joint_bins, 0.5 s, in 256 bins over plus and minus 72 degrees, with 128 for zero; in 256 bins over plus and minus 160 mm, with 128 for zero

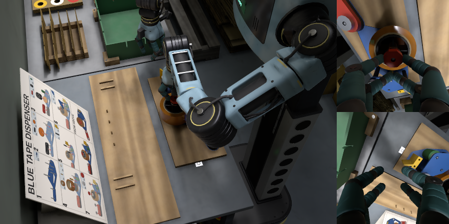R joints 27 66 -55 129 -123 85 116, 334 -241 131, 0 0 -100, -50 87 0, 32, tips 19 -24 131, 19 24 131, -19 23 131, -19 -23 131. L joints 59 11 -97 103 -122 80 75, 298 -59 99, -2 -8 -100, 94 -33 0, 27, tips 19 22 131, 19 -21 131, -19 -5 126, -19 6 126. Torso joints 868. Base. Camera 525 728 1063, -15 -59 -79, -97 26 -1

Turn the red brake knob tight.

128 128 128 128 128 128 128 72 128 128 128 128 128 128 128 128 128 128 128 128 141 125 116 128 143 123 34 28 128 128 128 128 128 128 128 128 129 128 128 129 128 128 128 128
